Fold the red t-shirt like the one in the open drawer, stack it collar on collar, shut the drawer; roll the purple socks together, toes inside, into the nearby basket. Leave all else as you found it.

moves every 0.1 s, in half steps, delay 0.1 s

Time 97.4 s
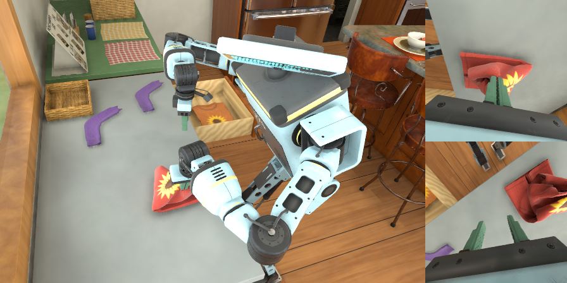C541 R485690493499600500499500400048e471645568 L487709432483595527406492468002e544668357

R500500500500498500500
R501502497500494500500 L500500500500500500500
R500504494499488503500
R501506489497480503500
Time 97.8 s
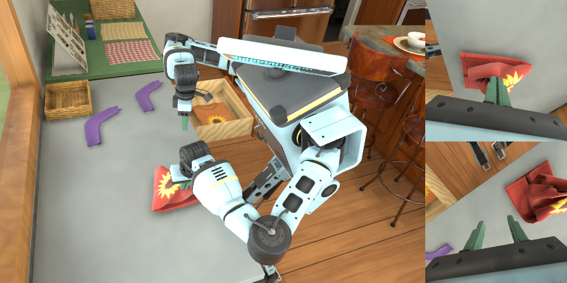C541 R486690492499600500503500400048e471646568 L487709432483595526406492468002e544668357

R501506485497472503500
R501508483498466505500
R501510483498464505500
R501510483498464505500
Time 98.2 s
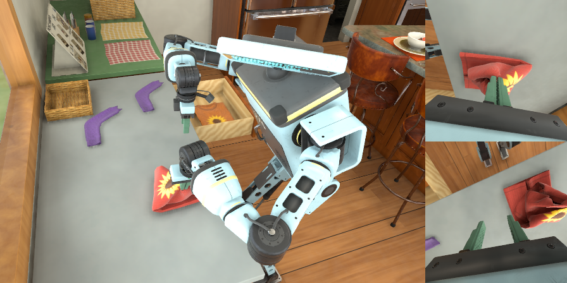C541 R486692489496600497525498403048e470647565 L487709432483595526406492468002e544668357

R500510481498464505500
R502508482498464505500
R501508483496464506500
R501510483496464506500e499502496
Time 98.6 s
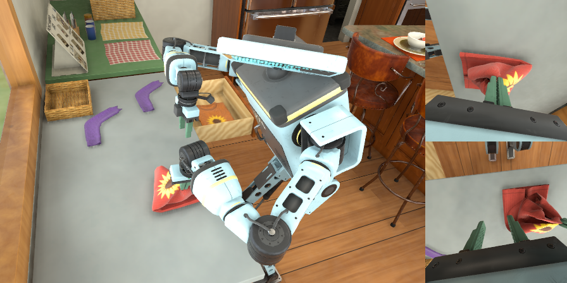C541 R486694485493600494551498414048e469649563 L487709432483595526406492468002e544668357

R502510482498464505500
R502508480498464505500
R502510480498466505500
R502508482498468505500
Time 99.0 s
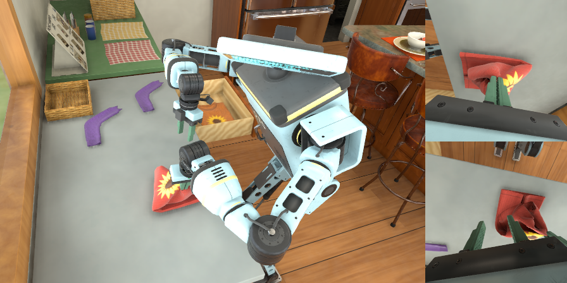C541 R486696481491599489573499431048e469650561 L487709432483595526406492468002e544668357

R502506487497472503500
R501506491497478503500
R500504494499486503500
R501502496
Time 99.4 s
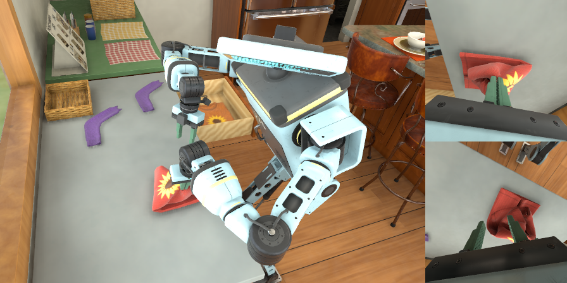C541 R487697478491599485585500447048e469651560 L487709432483595527406492468002e544668357

R501500497500498500500
R500500500
hold
hold
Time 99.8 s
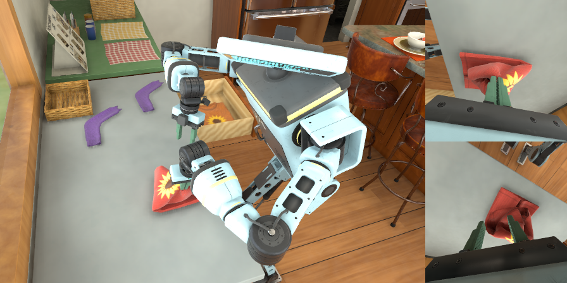C541 R487697478491599485586500448048e469651560 L487709432483595527406492468002e544668357

L498500501499500498500
L492504501498500494500
R501500502 L489506504497500492500
R501502502 L485510505497500491500
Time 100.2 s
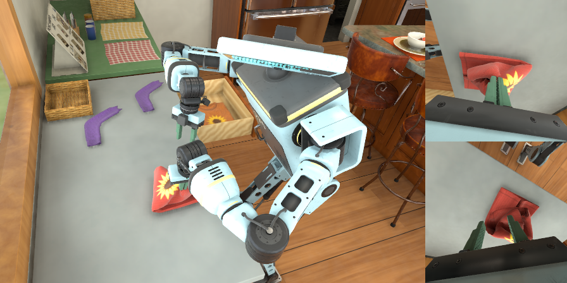C541 R487697478491599485586500448048e469651560 L486710432486596526405495468002e542668359

R501502502498502501500 L483512506496500489500
L481514506495500487500
R503500501 L482516508494500487500
R503500503 L482518508494500489500e471494527
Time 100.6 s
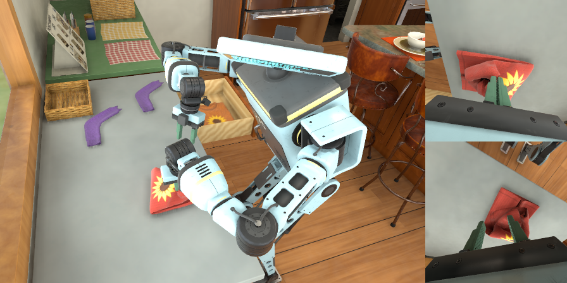C541 R487698478491598485585500447048e469652560 L482713434495597522405503468002e535668364

R501500504500502500500 L482518508496500489500
R501502504 L480518509496500489500
L482522510494500489500
R501500504498502501500 L482522510495502491500
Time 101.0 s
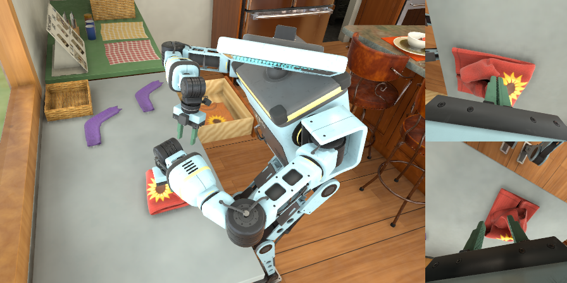C541 R487698479491598485585500447048e469652561 L478717436504598519406510468002e529668371

R503500503 L482524510495502491500
R503502503 L484526510495500491500
R503502503500502500500 L484524510496500493500
R501502504 L486522509498500494500
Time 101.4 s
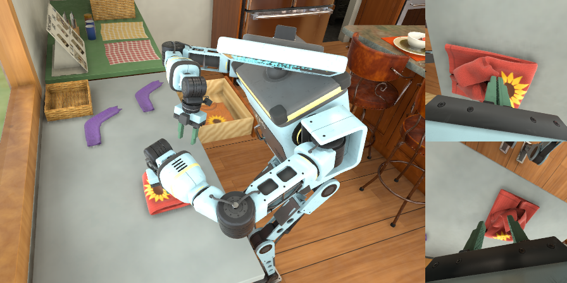C541 R488698480490598484584500445048e469652562 L474723438511598515406515468002e525670377

R501502504499502503500 L490518508499500496500
R503502503 L493512504497500497514
R504500505500502500500 L497506503497500499512
R504500505500502500500 L499502503500500500513
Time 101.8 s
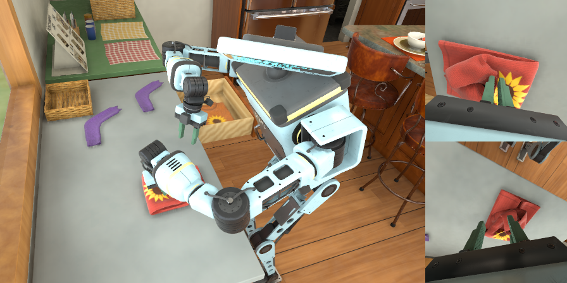C541 R488699481489598484583500444048e469652563 L472725439513598514407517468015e523671381

R503502503498502501500 L500498500
R503502503 L500494500
R501502504500502500500 L500492500
R501500504 L499490498
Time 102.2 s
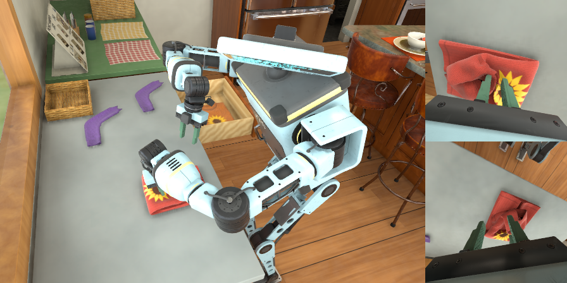C541 R489699481488598483582500443048e470652564 L472724439513598514407517468022e523670381

R501502504498502501500 L501484497
R503502503 L503476497501502502500
R504502505500502500500 L503466497499502503500
R503500503500502500500 L504460494499500503503
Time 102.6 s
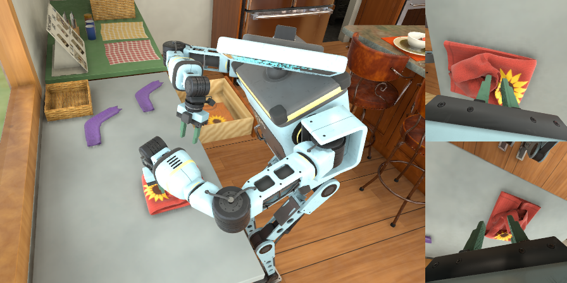C541 R490699482488598483581500442048e470653565 L473719439512598513406516469022e523668379

R503502503 L506462494499498504500
R503502503498502501500 L508468491498498505500
R501502504 L510476492498496505500e506482485
R502500506500502500500 L513482494498492505505e509484482
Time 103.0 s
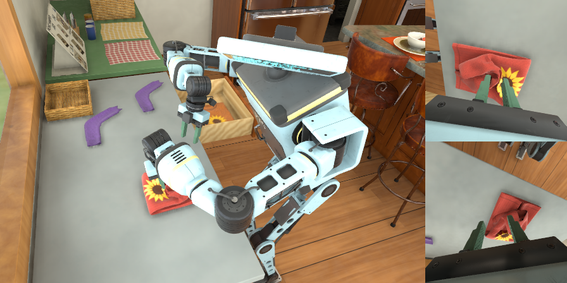C541 R490700483487598482581500441048e470653566 L475712437508599512406512467025e524664376

R504500505501502502500 L515486493497488503500
R503502503 L515488493497484503500
R503502503498502501500 L516488492497482503500
R501502504 L517488494499480503505
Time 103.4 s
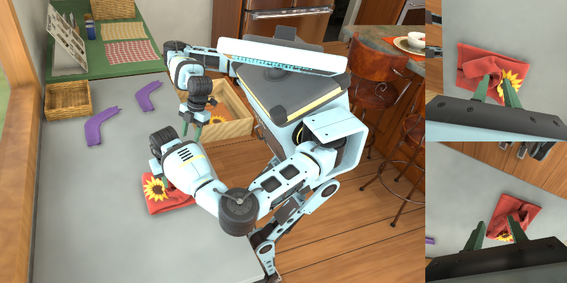C541 R491700484486597482580500440048e470653566 L478709435504599511411508456030e527663372

R501502504500502500500 L518490496499476503500
R503502503500502500500 L519490494496474501500
R503500503 L521492495496474501500
R502500506498502501500 L521492495497472503503
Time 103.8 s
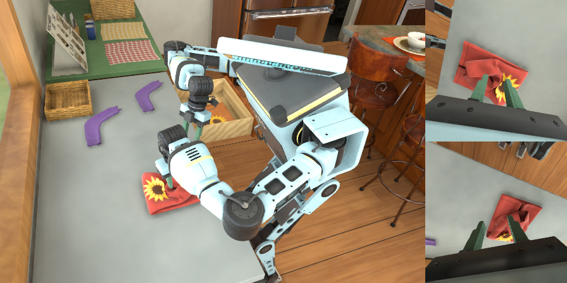C541 R491700485486597482579500439048e470654567 L482707434500600509421506439035e529662369

R501502504 L520494497497472503500
R503502503500502500500 L520494497497474503500
R503502503500502500500 L520494497499474503500
R503502503 L521496499499474503500
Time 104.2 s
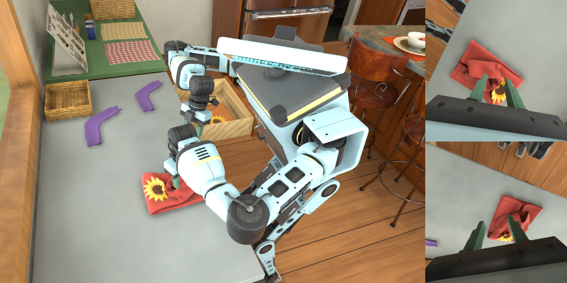C541 R492700486485597481578500438048e471654568 L487705434496600507435503424038e532662366

R503502503498502501500 L520498502497476503500
R502500506 L518498504497478503500e502490495
R502500506501502502500 L518496504499478504500e504492494
R501500504501502502500 L518496504500480506500
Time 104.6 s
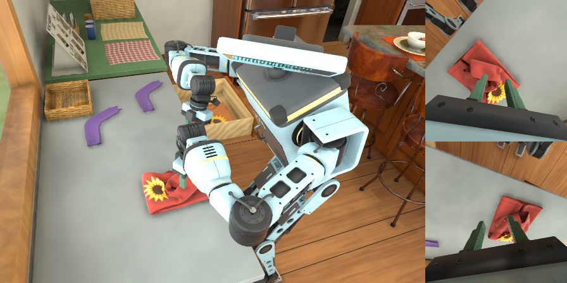C541 R492701487484597481577500436048e471654569 L491705434492600504450500413038e533661365

R503502501498502501500 L520498504500482506500
R503502503 L519498506500482506500
R501502504500502500500 L519498506503480508500
R501500504 L519498506503480509500
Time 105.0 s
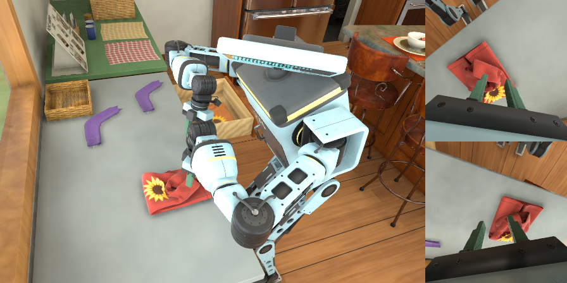C541 R493701487484597480576500435048e471654569 L496704436485599503463498407038e534661364

R503500501500502500500 L519498506503482509500
R503500501e500492500 L520498508504482511500
R501502502 L520498508506482511500
R501500502 L519498506506482511500
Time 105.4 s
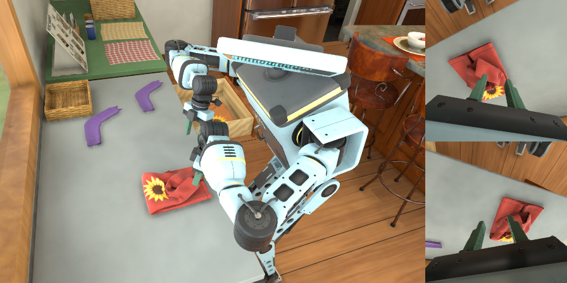C541 R493701488483597480576500435048e471654570 L500704437477597504477498403038e536662363

R503502501 L519500506503484509500
R501500502498502501500 L516500505503486508500
R501500502 L510500505502490506500
L507500502501494504500
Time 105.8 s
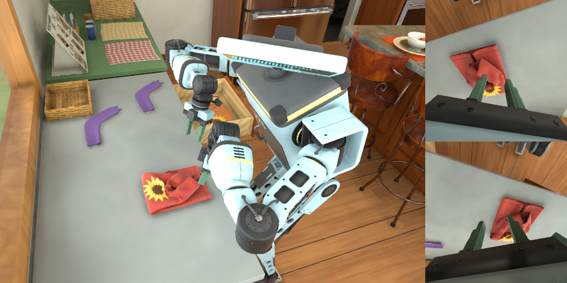C541 R493701488483596480575499434048e472654570 L503704438470595503488500401038e536664362

L504500501
hold
hold
L489500498501496497505
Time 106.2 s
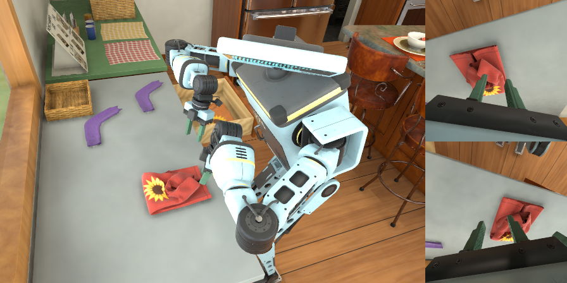C541 R493701488483596480575499434048e472654570 L504704438469595503489500401038e536664362

L474500492500494494514
L460502488499490490500
L449502486499486485512
L437502488501484483500e477488520
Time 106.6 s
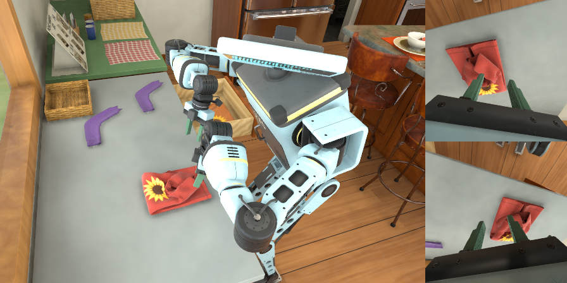C541 R493701488483596480575499434048e472654570 L496704436477597501497500400064e534663364

L431502490500484481510
L432504493501484478500
L435504497501482478508
L436504499501482478500
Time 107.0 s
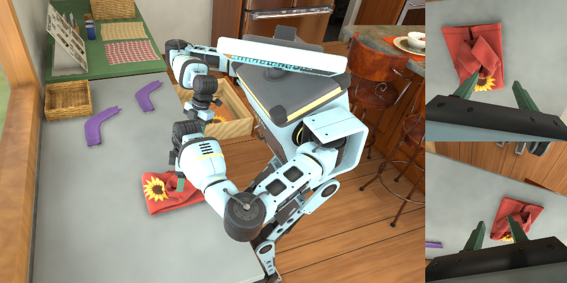C541 R493701488483596480575499434048e472654570 L481705434493600500510501400082e527662371

L437506502503484478508
L436512511504484475500
L434518523506484473507
L439524527506486475500
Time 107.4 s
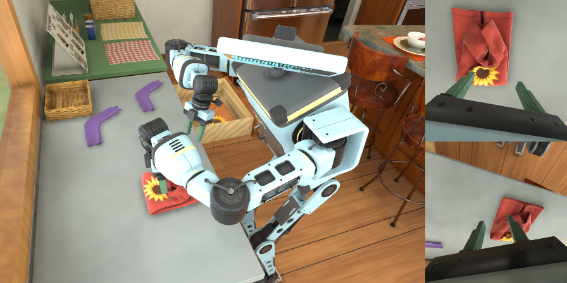C541 R493701488483596480575499434048e472654570 L467707437513599504522501403097e518662386

L448530526506486479500
L455534524504488482500
L465540520504492486500
L475548515503494490500
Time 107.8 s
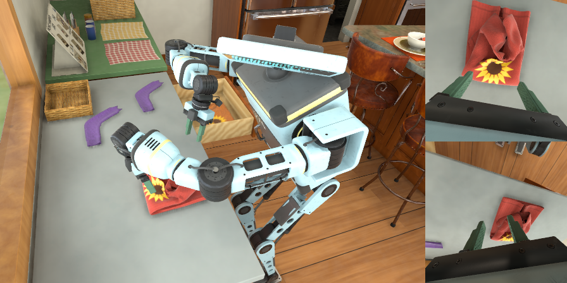C541 R493701488483596480575499434048e472654570 L457714442527596510531501405097e511663404

L487554506501496496503
L496552501
L498540501
L498530501
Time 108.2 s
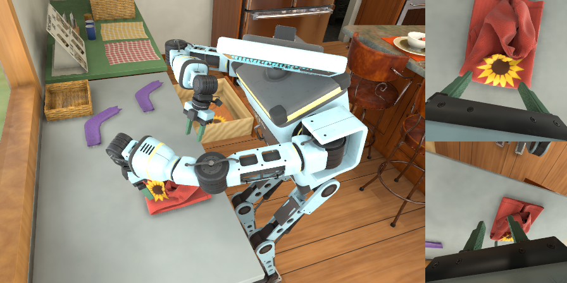C541 R493701488483596480575499434048e472654570 L455725443529595511532501405100e511668410

L500514500
hold
L500500500500500500497
L500500500500500500509
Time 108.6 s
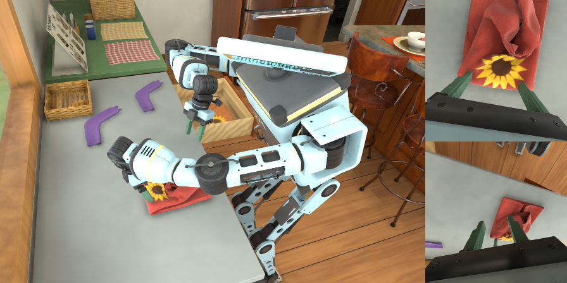C541 R493701488483596480575499434048e472654570 L455727443529595511532501405098e511669411

hold
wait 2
L500502500
L500506500
L500508500
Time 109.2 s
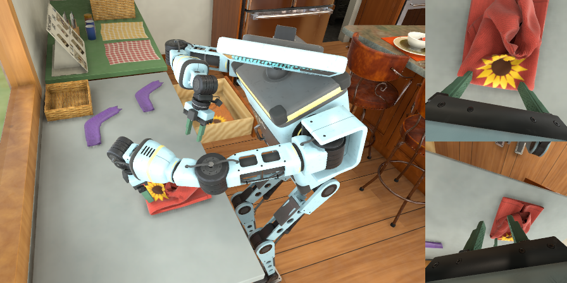C541 R493701488483596480575499434048e472654570 L455727443529595510532501405099e511669411

L500510500
L500510500
L500512500
L500512500
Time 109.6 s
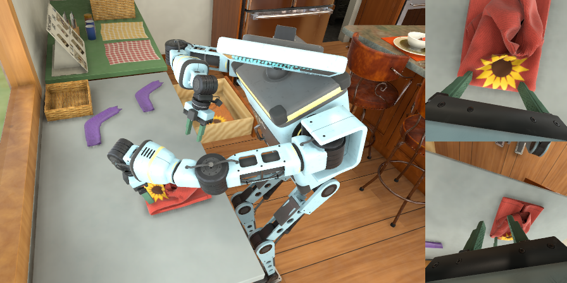C541 R493701488483596480575499434048e472654570 L455729443529595511532501405099e511670411

L500512500
L500512500
L500498500
hold
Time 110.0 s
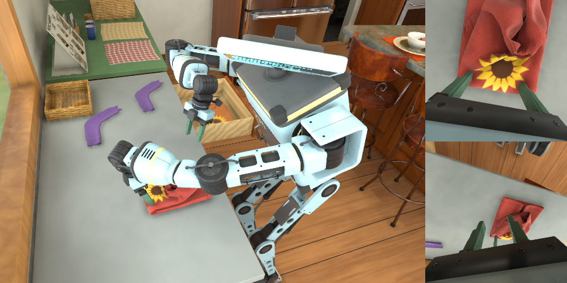C541 R493701488483596480575499434048e472654570 L455731443529595510532500405099e511670412

L500498500
hold
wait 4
L500502500
L503504501
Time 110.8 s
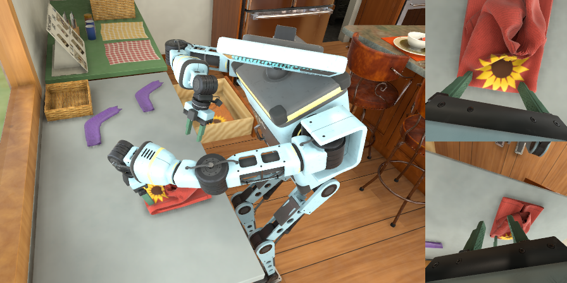C541 R493701488483596480575499434048e472654570 L455730443529595510532501405099e511670412

L503504501
L500504500
L500504500
hold
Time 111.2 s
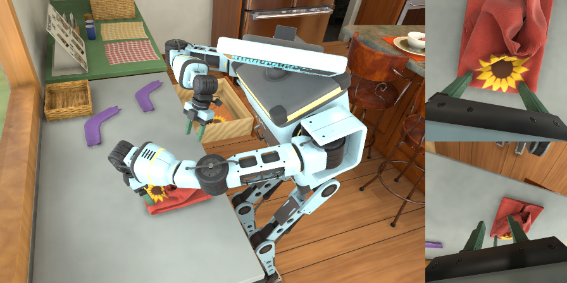C541 R493701488483596480575499434048e472654570 L455731443529595511532501405099e511671412

hold
hold
L502504499
hold
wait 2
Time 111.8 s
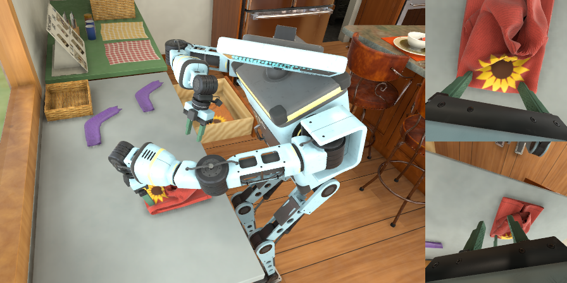C541 R493701488483596480575499434048e472654570 L455731443529595511532501405099e511671411

R501500497500504500495
R502500493498510501486
R500502487497516503500
R500502481498520505489
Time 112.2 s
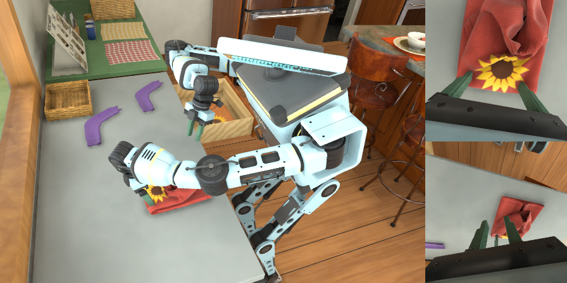C541 R494701487481596480570499429034e471654567 L455731443529595510532501405099e511671411

R500504475496524506500
R498506469494526508491
R493508462493526511500 L501504502
R485508455492526513486
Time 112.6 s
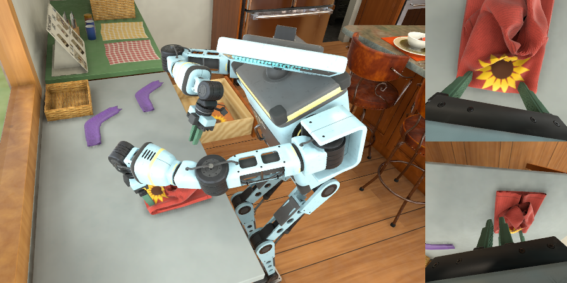C541 R493703480471594481555500417014e468656556 L455732443529595510532501405099e511671411

R469512447491528518500
R454516440490528520500 L502502499
R444520435491524522500
R439520432490518520500
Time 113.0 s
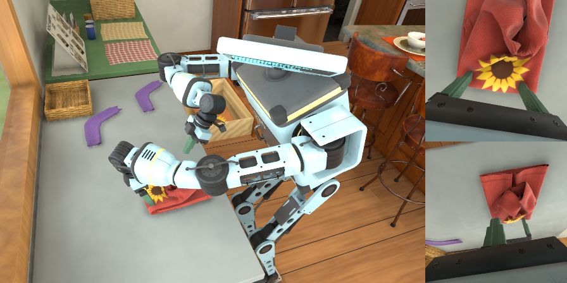C541 R484706467454587482537501407000e467659542 L455732443529595510532501405099e512671411

R439522432493512517500
R442524435494504515500
R440526436496500512500 L500502500
R441528440496500508500
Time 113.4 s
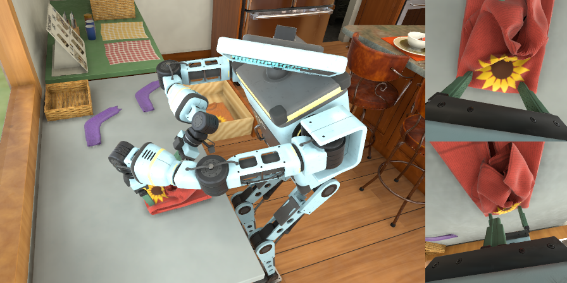C541 R471711452444581481532500405000e468661532 L455732443529595511532501405099e511671411

R452534451498498505500
R464538464499498504500
R478544480
R491550492
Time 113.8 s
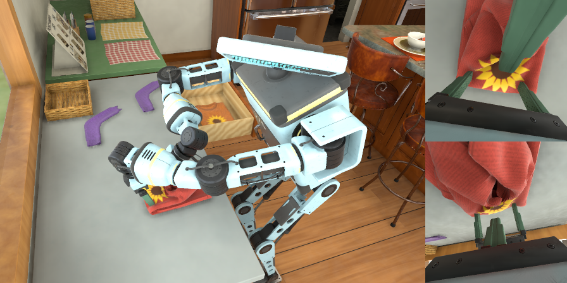C541 R463720444442579481532501405000e470665527 L455731443529595511532501405099e511671411

R497544497
R500534500
R500518500
hold
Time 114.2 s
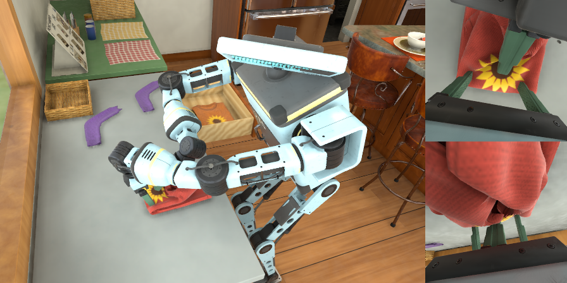C541 R463727443442579481532500405000e471669526 L455732443529595511532501405099e511671411

hold
R510500505501500496500
R520500508502500493500
R524500509502500493500 L503504501
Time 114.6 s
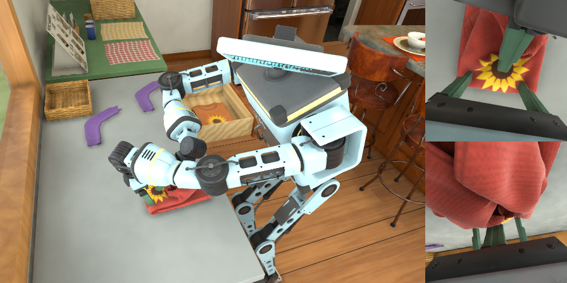C541 R465727444444580481532500405000e470669527 L455731443529595511532501405099e511671411

R524502509502500493500
R522502509501500491500 L500502500
R522500509503500490500
R522500509504500492500
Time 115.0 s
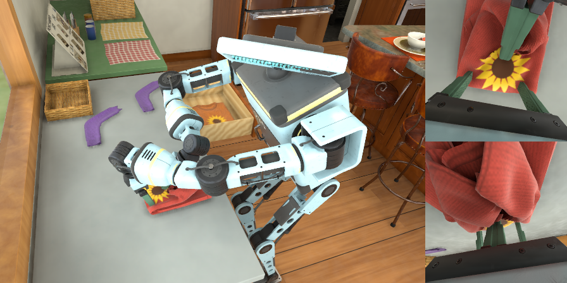C541 R470727446449584482532499405000e470669528 L455732443529595511532501405099e511671411

R524502509504500492500 L502504499
R524502509503500490500
R522500509501500491523
R522500509502500493500
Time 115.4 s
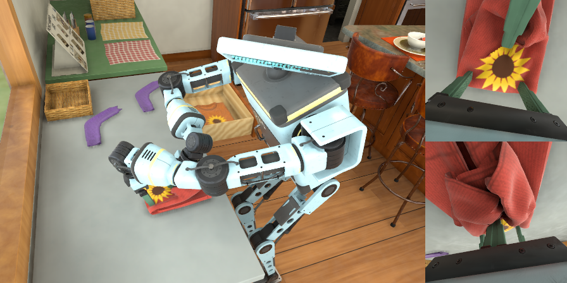C541 R475728448454587484532499405000e470670528 L455732443529595511532501405099e512671411

R522502509504500492534
R524502509504500492500
R524500509504500492520
R522500509502500493500
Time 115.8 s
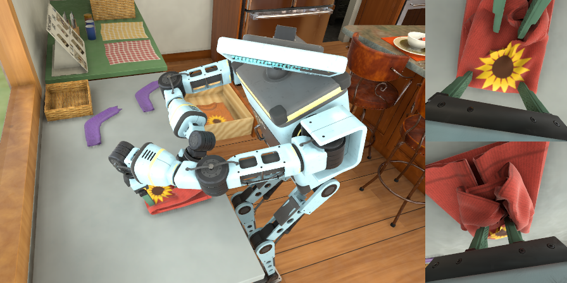C541 R480728450459590486532500405046e470670528 L455732443529595511532501405099e512671411

R522502509501500491512
R522502509503500490500
R524500509504500492511
R524500509504500492500
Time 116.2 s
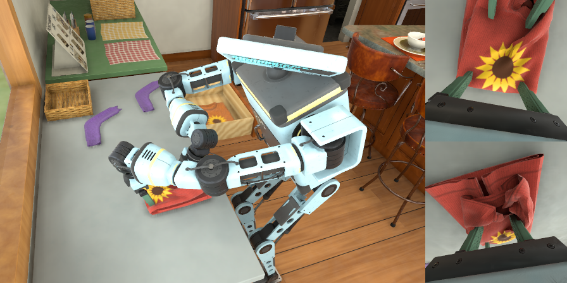C541 R485728452464593488532500405069e471671529 L455732443529595511532501405099e512671411

R524502509503500490512
R522502509501500491500
R522502509502500493511
R522500509504500492500
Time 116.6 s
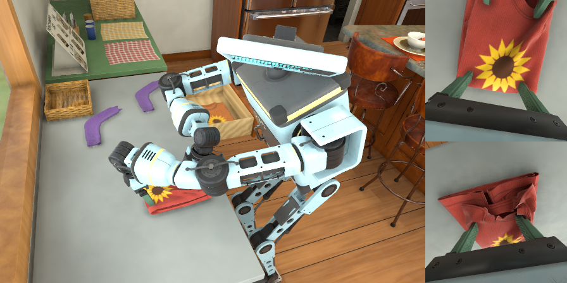C541 R491728454470595489532499405092e471672529 L455732443529595511532501405099e512671411

R524500509504500492512
R524502509504500492500
R522502509503500490506
R522502509501500491500
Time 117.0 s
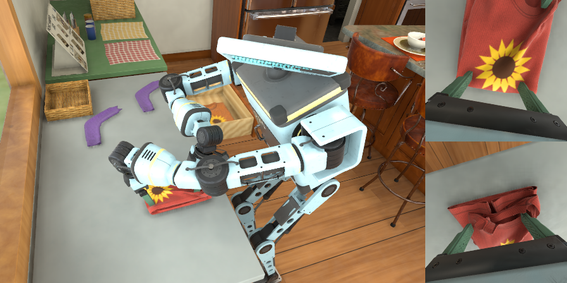C541 R496728457476597492532500405110e471673529 L455732443529595511532501405099e512671411

R523502507502500493500
R524502509504500492500
R522502509504500492500
R522502509501500491500
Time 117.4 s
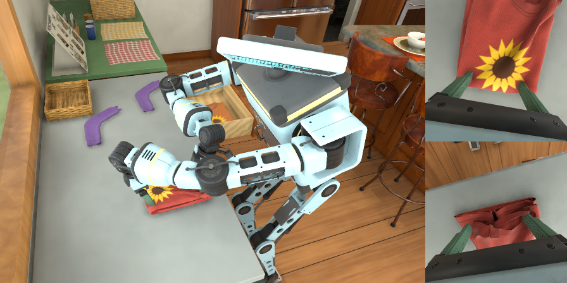C541 R501729459482598494532500405110e471674529 L455732443529595511532501405099e512671411

R522502509501500491500
R522502509504500492500
R524502509504500492500
R524502509504500492500
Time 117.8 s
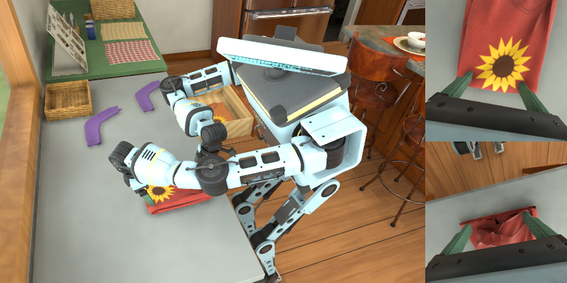C541 R506729461488599496532500405110e472676529 L455732443529595511532501405099e512671411

R522498509504500492500
R519484506502500493500
R514466504500500494500
R507446502502500493500
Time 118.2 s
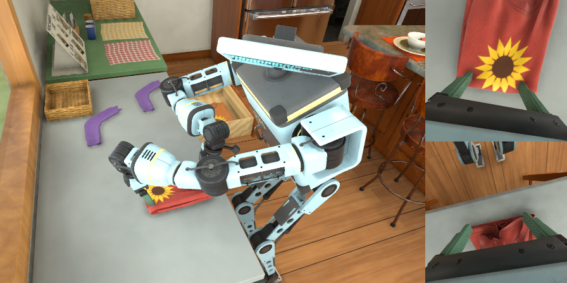C541 R510725462493600497532499405110e472675529 L455732443529595511532501405099e512671411

R498430501504500492500
R487418498504500492500e483430499
R480416496504500492500e484424503
R478428497e491444503
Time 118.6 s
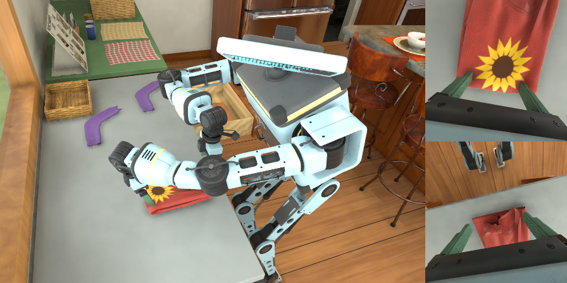C541 R508708462499600499532500405110e469663528 L455732443529595511532501405099e512671411

R481450500
R488476502 L500502500
R496492499
R499500498499500498500
